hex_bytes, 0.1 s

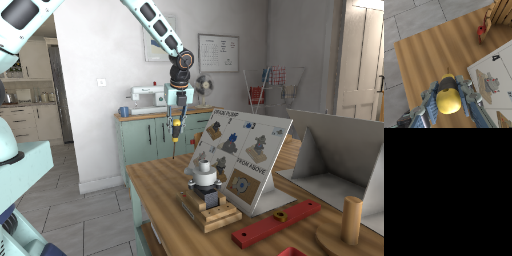R -73 166 836, -15 91 39, 94 1 34, 30. Base. Camera 374, -1 20 98, 100 4 0

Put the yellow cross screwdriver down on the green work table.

76E7F88AC7F3800847CB2800800800
